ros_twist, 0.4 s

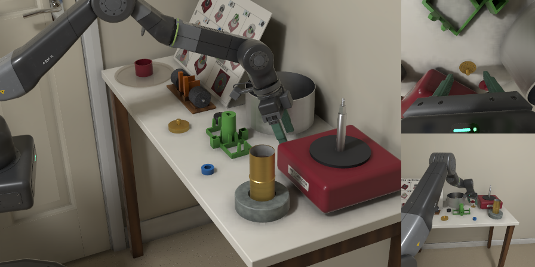R 822 -135 833, 32 -15 -94, 43 90 0, 72. Base. Camera 387 -1557 1683, 13 86 -49, 98 -17 -5

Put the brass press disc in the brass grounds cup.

twist: {linear: {x: 0.023, y: -0.011, z: -0.065}, angular: {x: 0.00, y: 0.00, z: 0.00}}
gripper: {position: 0.032}
cmd_vel: {linear: {x: 0.000, y: 0.000}, angular: {z: 0.000}}
